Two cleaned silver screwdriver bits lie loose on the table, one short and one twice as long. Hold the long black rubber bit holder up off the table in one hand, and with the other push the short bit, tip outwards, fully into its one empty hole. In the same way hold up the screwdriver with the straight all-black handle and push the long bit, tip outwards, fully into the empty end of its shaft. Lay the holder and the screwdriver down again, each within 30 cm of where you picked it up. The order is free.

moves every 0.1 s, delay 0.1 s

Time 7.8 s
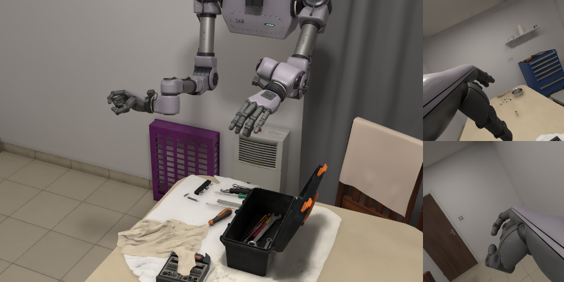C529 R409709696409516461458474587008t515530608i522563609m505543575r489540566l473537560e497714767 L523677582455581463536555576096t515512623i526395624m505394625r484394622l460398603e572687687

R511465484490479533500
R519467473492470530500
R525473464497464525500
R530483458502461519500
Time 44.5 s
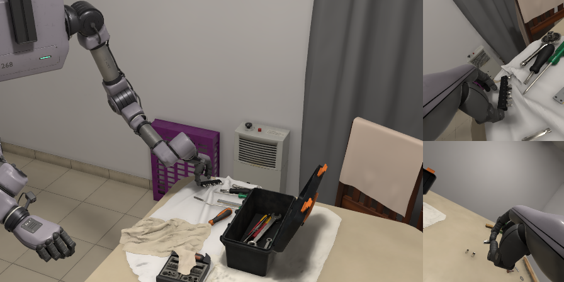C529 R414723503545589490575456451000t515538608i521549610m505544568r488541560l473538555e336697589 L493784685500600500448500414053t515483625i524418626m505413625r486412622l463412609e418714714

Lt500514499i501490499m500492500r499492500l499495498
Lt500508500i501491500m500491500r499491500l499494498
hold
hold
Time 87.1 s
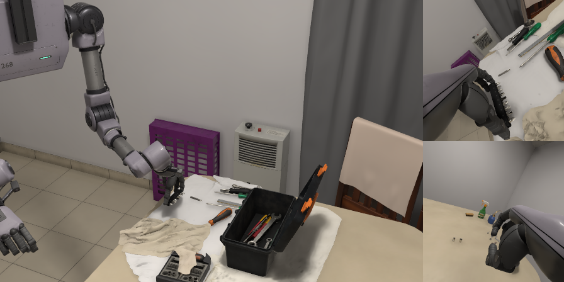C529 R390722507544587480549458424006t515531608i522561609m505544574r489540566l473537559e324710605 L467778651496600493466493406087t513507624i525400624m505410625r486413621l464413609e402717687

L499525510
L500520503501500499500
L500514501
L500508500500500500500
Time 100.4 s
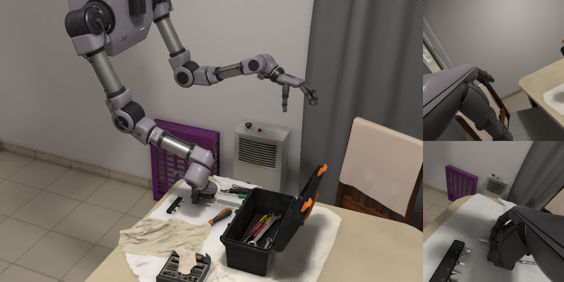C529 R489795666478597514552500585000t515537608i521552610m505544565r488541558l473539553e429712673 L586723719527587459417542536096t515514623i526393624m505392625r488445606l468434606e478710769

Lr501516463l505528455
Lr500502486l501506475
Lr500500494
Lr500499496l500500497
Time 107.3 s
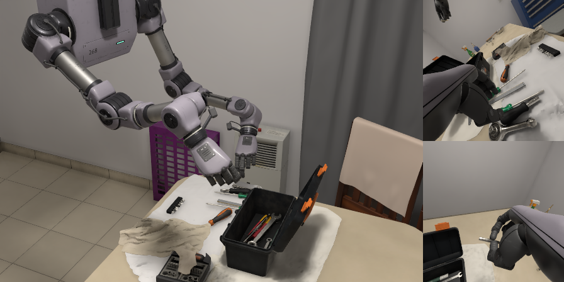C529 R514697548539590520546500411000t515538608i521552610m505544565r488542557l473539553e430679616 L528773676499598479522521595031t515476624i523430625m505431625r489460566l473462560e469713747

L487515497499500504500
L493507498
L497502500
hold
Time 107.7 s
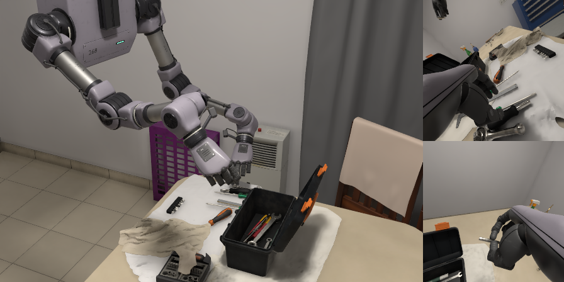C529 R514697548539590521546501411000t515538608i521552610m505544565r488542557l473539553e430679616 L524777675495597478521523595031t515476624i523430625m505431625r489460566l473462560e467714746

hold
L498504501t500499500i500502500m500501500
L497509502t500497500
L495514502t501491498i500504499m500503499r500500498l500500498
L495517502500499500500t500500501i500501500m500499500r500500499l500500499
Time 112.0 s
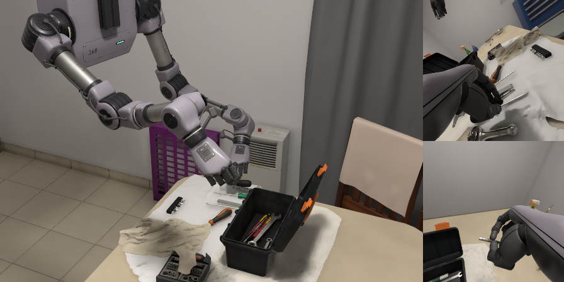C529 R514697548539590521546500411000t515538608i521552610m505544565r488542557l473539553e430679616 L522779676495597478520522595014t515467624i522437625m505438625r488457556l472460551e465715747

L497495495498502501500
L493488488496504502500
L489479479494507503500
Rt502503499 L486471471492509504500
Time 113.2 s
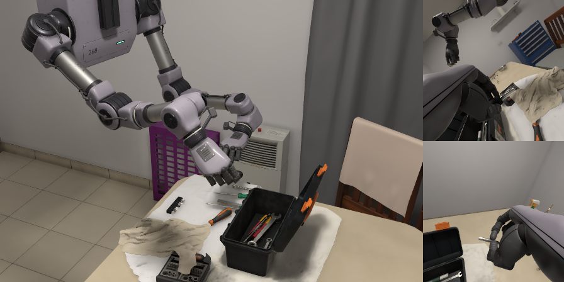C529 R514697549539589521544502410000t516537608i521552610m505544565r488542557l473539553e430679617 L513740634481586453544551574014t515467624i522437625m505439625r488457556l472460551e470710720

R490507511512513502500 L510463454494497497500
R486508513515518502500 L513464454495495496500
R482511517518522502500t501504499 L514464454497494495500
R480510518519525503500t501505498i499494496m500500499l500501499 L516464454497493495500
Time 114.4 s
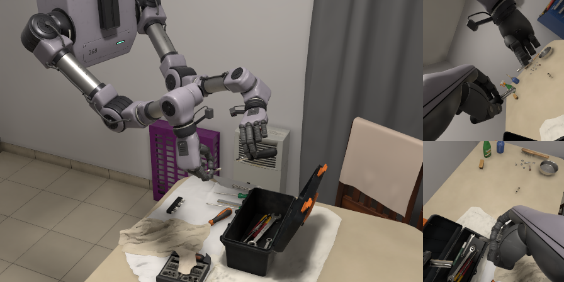C529 R504704574555575537478556420000t515538609i521552610m505545563r488543556l472540551e431687632 L531693579517579441533552579014t516467624i522437625m505439625r488457556l472460551e476680680

R512498518502497498500r500500501 L502492494499497498500
R507499512502498499500m500499501l500500501 L500497498
R503499505i499495497
R501499501500499500500r500500501
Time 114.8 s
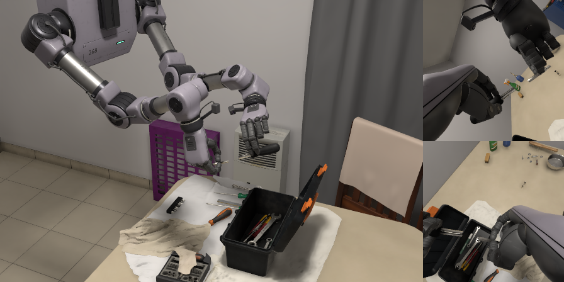C529 R507703580555573540481558421000t515537608i521552610m505544564r488543557l472540552e433687635 L532691577520578440532552579014t516467624i522437625m505439625r488457556l472460551e475679679

hold
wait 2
R500500500
R502499497499497499500
R505497493498492497500
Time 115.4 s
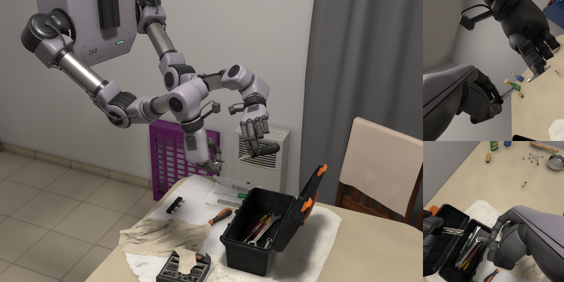C529 R507703580555573541482558420000t515537608i521552610m505544564r488543557l472540552e433687634 L532691577520578440532552579014t516467624i522437625m505439625r488457556l472460551e475679679

R508496492498491496500
R510495495499495498500
R510496498
R509497499
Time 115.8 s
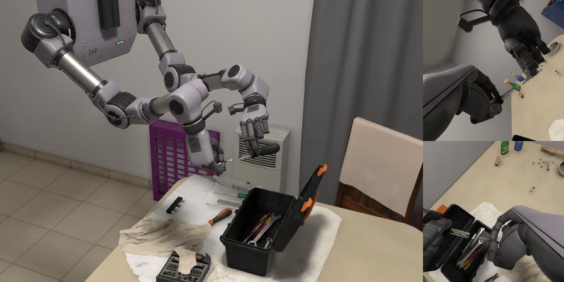C529 R511702578553572544492557418000t515537608i521552610m505544564r488543557l472540552e434684631 L532691577520578440532552579014t516467624i522437625m505439625r488457556l472460551e475679679

R505498500
hold
hold
hold
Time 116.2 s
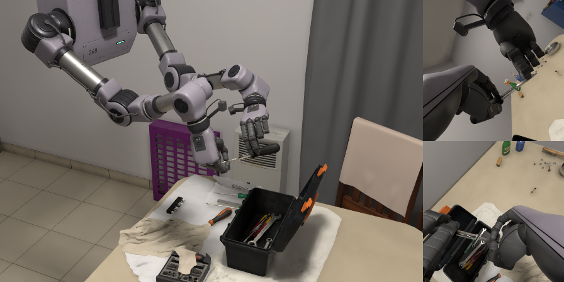C529 R513701578553572544492557418000t515537608i521552610m505544564r488543557l472540552e434683631 L532691577520578440532552579014t516467624i522437625m505439625r488457556l472460551e475679679

R502499500
R504498500
R505497500501499500500
R504498499
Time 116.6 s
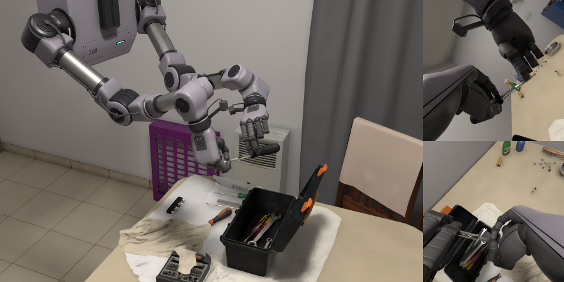C529 R514700578553572545492557418000t515537608i521552610m505544564r488543557l472540552e435682630 L532691577520578440532552579014t516467624i522437625m505439625r488457556l472460551e475679679

R502499499502499500500 L500500500498501500500
R501500500503499499500 L500500501496502500500t503472488m500513494
R501499500504499499500 L500501501496502500500
R501499499505499500500 L500501500496501500500
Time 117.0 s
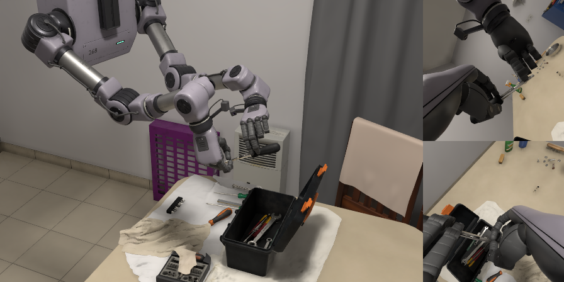C529 R515700578553569549494561421000t515537608i521552610m505544564r488543557l472540552e435680628 L532691577519575437534556576014t515467624i522437625m505439625r488457556l472460551e476680680

R501499499505498500500 L500501500495501500500
R500500500504498499500m500500501 L500501501495502501500
R500501500504498499500 L500502502495502501500
R500500499504499500500 L500501501495502500500
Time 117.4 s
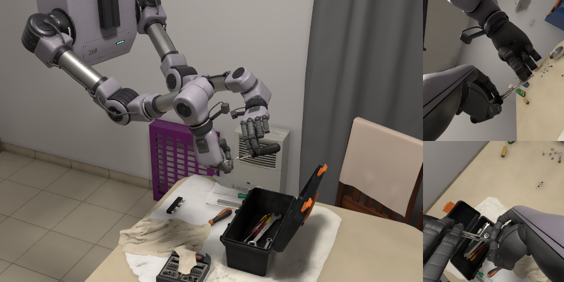C529 R515700578552565555496566425000t515537608i521552610m505544565r488543557l472540552e435679625 L532691578517571431535561571014t515467624i522437625m505439625r488457556l472460551e477682682

R500500499505499500500 L501500500495502500500
R500500500504498500500 L501500501496502500500
R501500500502499500500
R501500499501500500500 L500500500499500500500
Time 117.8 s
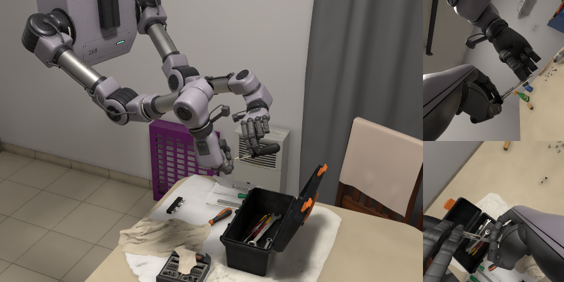C529 R515700578551562559497570429000t515537609i521552610m505544565r488543557l472540552e435678623 L532691578515567427536565567014t515467624i522437625m505439625r488457556l472460551e478682684

hold
hold
hold
R500500500502499500500 L500500500498501500500
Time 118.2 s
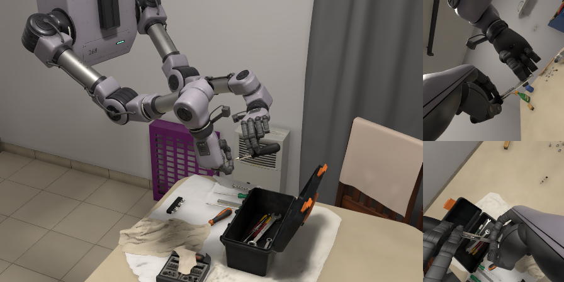C529 R515700578551562559497570429000t515537609i521552610m505544565r488543557l472540552e435677622 L532691578515566427536565566014t515467624i522437625m505439625r488457556l472460551e478682684

R499500500504498500500 L500500500496502500500
R499500500504498499500 L501501501495502500500
R500500500504499499500 L501501501495501501500
R500500500505499500500 L501501501496501501500
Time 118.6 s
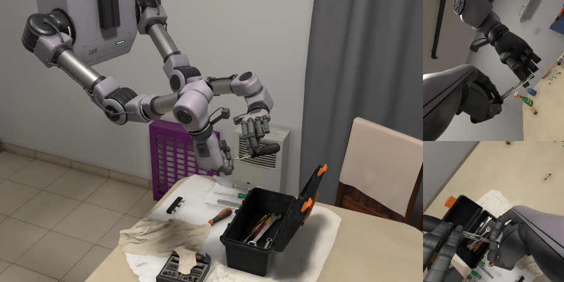C529 R515700578550558564499574433000t515537609i521552610m505544565r488543557l472540552e434676620 L532691578513561422537570561014t515467624i522437625m505439625r488457556l472460551e480683686

R500500499505498500500 L501500501496502500500
R500500499504498500500 L500500500495502500500
R499501500504498500500 L500501501495502500500
R500500500505498499500 L500501501495502500500
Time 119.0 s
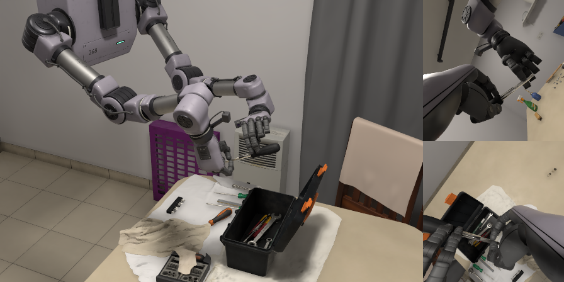C529 R515700578548554569501579438000t515537609i521552610m505544565r488543557l472540552e434674617 L532691578511556418538574555014t515467624i522437625m505439625r488457556l472460551e482683687

R500500500505499499500 L501500500495502500500
R501499499
R501500500
hold
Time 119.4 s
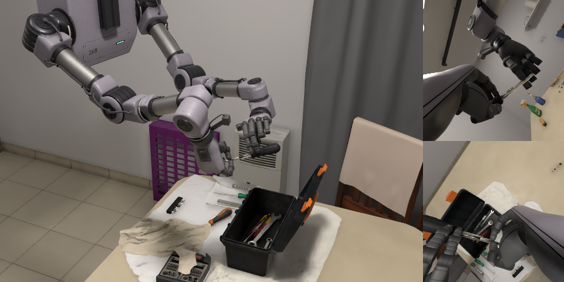C529 R515700578548550572502581442000t515537609i521552610m505544565r488543557l472540552e434673615 L532691578509553415539576552014t515467624i522437625m505439625r488457556l472460551e483683688

hold
hold
R501499500497500501500 L499500500503499500500
R501499500495501501500 L499499500506498500500
R500499500494502500500t502506497 L499499499506498500500
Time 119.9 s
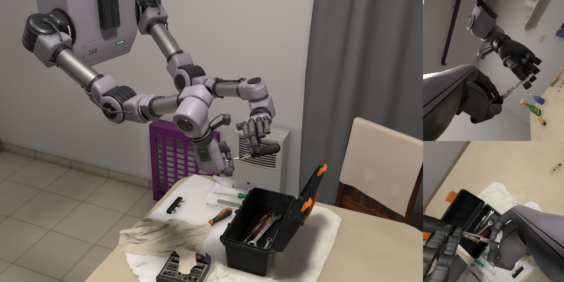C529 R515700578548553570502579439000t515537609i521552610m505544565r488543557l472540552e434673617 L532691578510555417539575554014t515467624i522437625m505439625r488457556l472460551e482683687

R500499500494503500500m500500499 L499499499506497499500
R501499501494503500500t502507496i499494496r500500499 L499499499507497499500
R502499501493502501500t502505498i500496498 L499499499507498500500
R502499500495502501500 L499499499505498500500
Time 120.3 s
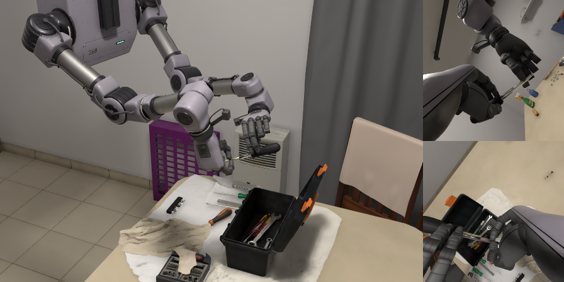C529 R515700578550559563499574432000t515537609i521552610m505544564r488543557l472540552e435676621 L532691578513563423537568563014t515467624i522437625m505439625r488457556l472460551e479683685

R503499500497501500500t502506497i500495497 L500499500504498499500
R501500500498501500500t502505498i500496498
Rr500500501
Ri500495497
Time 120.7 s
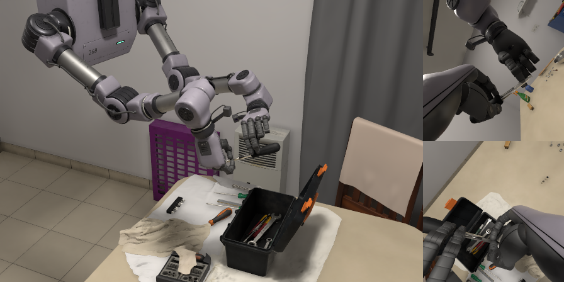C529 R516700578551562560497570429000t515537609i521552610m505544564r488543556l472540552e435677622 L532691578515566427536565567014t515467624i522437625m505439625r488457556l472460551e478683684

Ri500496497
R501499499t502506497i500495497m500500501
R502499499t502508496i500493495
R504499499t502510495i499491494m500501499r500500499
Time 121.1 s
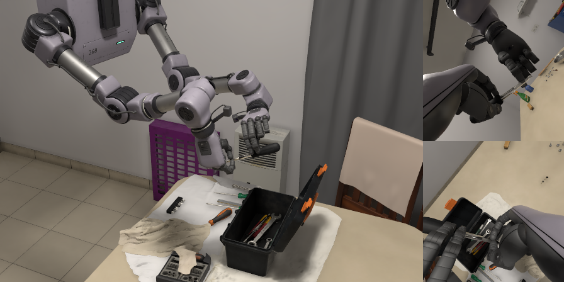C529 R516700578551562560497570429000t515537609i521552610m505544565r488543557l472540552e435676622 L532691578515566427536565567014t515467624i522437625m505439625r488457556l472460551e478683684

R505498500t502511494i499490493l500500499
R506497500t503513493i499488492
R506497500t503511494i499490493m500500499r500500499
R506497499t503513493i499488492
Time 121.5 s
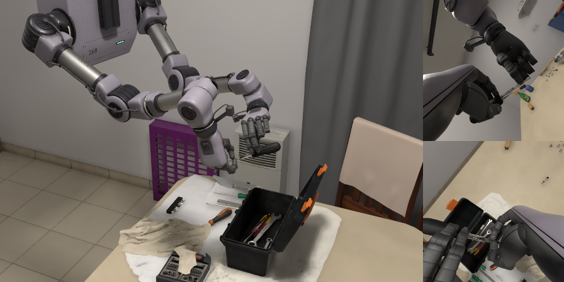C529 R518699578551562560497570429000t514538608i521552610m505545563r488543556l472540551e436674622 L532691578516566427536565567014t514467624i522437625m505439625r488457556l472460551e479682684

R506497499t504514492i499487491
R506496500t505516491i499485489 Lt505471488m500513495
R505496500t506517490i499484488
R505497500
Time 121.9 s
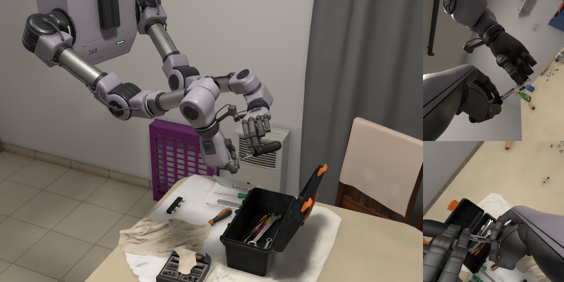C529 R519699577551562560497570429000t513539608i521552610m505545563r488543556l472540551e437673621 L533690578516566427536565567014t514466624i522437625m505438625r488457556l472460551e479682684

R504497500
hold
R504496500
hold
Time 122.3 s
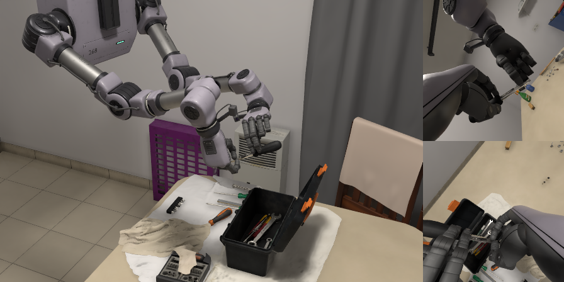C529 R519699577551562560497571429000t513539608i521552610m505545563r488543556l472540551e437672621 L533690578516566427536565567014t514466624i522437625m505438625r488457556l472460551e479682684

hold
L496503499
hold
Lt506472488m500514494
R503497501
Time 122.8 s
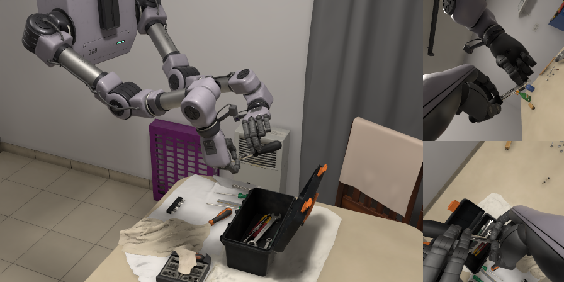C529 R519699577551562560497570429000t513539608i521552610m505545563r488543556l472540551e437672621 L533690578516566427536565567014t514466624i522437625m505438625r488457556l472460551e479682684

R501498501
R498499501t508517490
R497500501
R497500501t506513492i499487491
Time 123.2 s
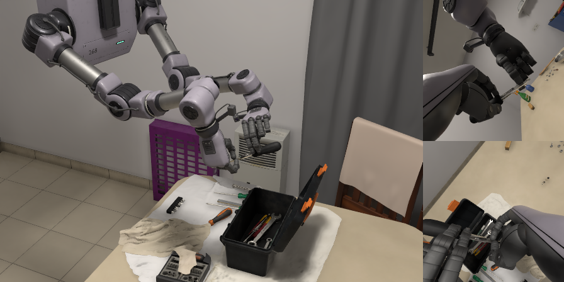C529 R518699577551562559497570429000t513539608i521552610m505545563r488543556l472540551e436674622 L532691578515566427536565567014t515467624i522437625m505439625r488457556l472460551e478682684

R498500500t502505498i500495498
Rt499500500i500501500
R500500500t500499500
Ri500501500
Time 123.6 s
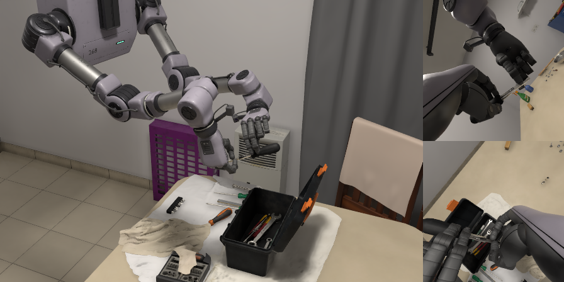C529 R518699577551562559497570429000t512538608i521553610m505545563r488543556l472540551e436675622 L532691578515566427536565567014t516467624i522437625m505439625r488457556l472460551e478682684

Rt500498500i500501500
Rt500496500i500503500
Rt501493500i501509500m500499503r500499503l500499502
Rt502492500i501510500m500499506r500498506l500499504
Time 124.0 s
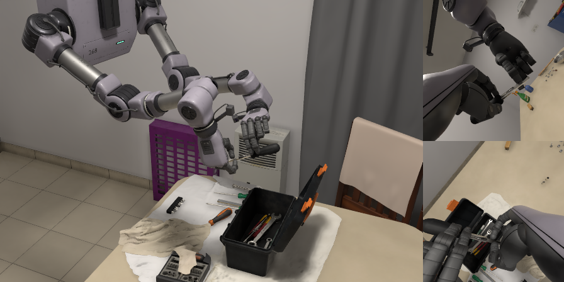C529 R518699578551562560497570429002t513534608i522557610m505545563r488542556l472540551e436674622 L532691578515566427536565567014t516467624i522437625m505439625r488457556l472460551e478682684

Rt502495500i501507500r500497507l500499504
Rm500500506r500499506l500499505
Rt501500500m500500506r500500504l500499504
Rl500499504
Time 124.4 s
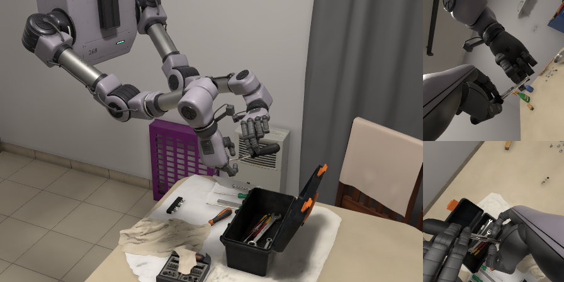C529 R518699578551562560497570429010t515529608i522564610m505544571r489540564l473538557e436674622 L532691578515566427536565567014t516467624i522437625m505439625r488457556l472460551e478682684

R497499498r500500502
R493498497
R490497495
R489496495
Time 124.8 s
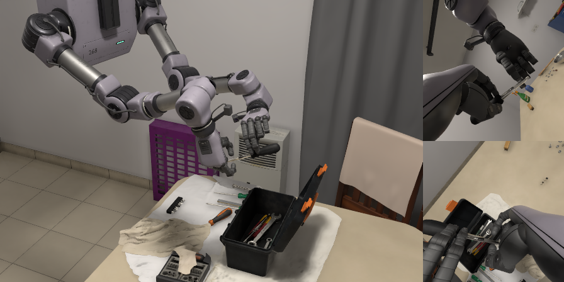C529 R515698576551562559497570429009t515529608i522564610m505544574r489540566l473537560e435676621 L532691578515566427536565567014t516467624i522437625m505439625r488457556l472460551e478682684

R489496495
R491497496
R495498497
hold
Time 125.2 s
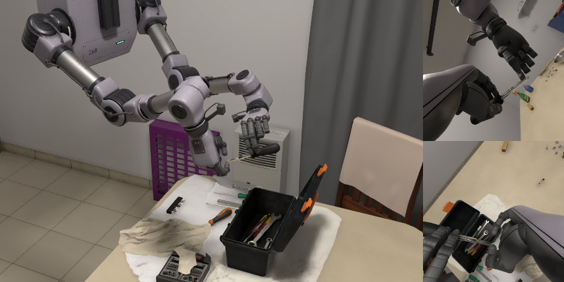C529 R511697575551562559497570429009t515529608i522564610m505544574r489540566l473537560e433677620 L532691578515566427536565567014t516467624i522437625m505439625r488457556l472460551e478682684

hold
hold
R496501494499501501500 L502504506500499501500
R490501486498502501500 L505508515501497502500
R482502476498504502500 L508509527501495503500t503471487
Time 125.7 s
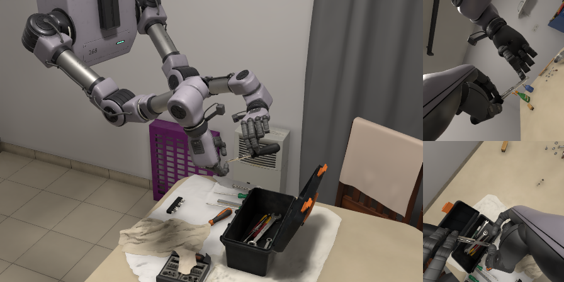C529 R510697573551563558496570428009t515529608i522564610m505544574r489540566l473537560e432678618 L532692579515567427535565567014t516467624i522437625m505439625r488457556l472460551e478685686

R476503467497505502500 L512508537500494503500
R475504465494503501500 L514506546500492503500
R477508469492499500500 L512506552500491504500
R484514478488492497500 L506513554502492504500
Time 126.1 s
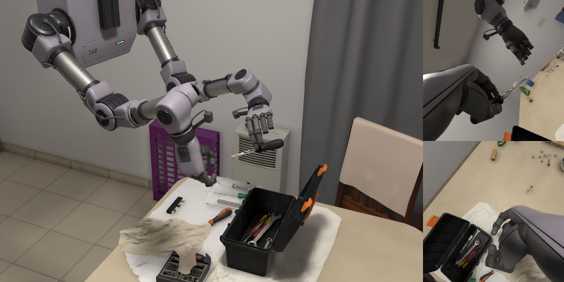C529 R500699558553568551491564424009t515529608i522564610m505544574r489540566l473537560e426679611 L538695597520568429524566571014t516467624i522437625m505439625r488457556l472460551e474698698

R492518490485486493500 L499522550504493504500
R498521499482481491500 L493532544506493504500
R500523503479478491500 L487541538508494505500
R500523505477478491500 L483545534510496505500
